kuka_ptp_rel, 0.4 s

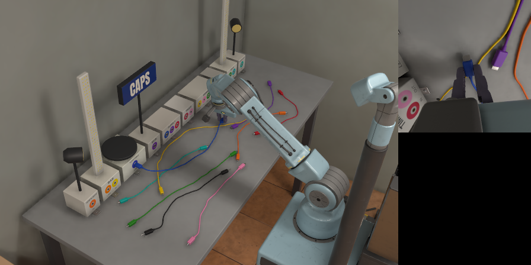R joints 3 57 -40 81 17 54 24, 616 -295 30, 3 -21 -98, -100 -9 -1, 15. Torso joints 465. Base. Camera -151 1123 1286, 40 -66 -64, -85 -53 1

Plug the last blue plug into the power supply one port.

PTP_REL {A1 -0.98, A2 -4.85, A3 4.19, A4 3.24, A5 -2.43, A6 -3.72, A7 -9.61}
GRIP(0.0)
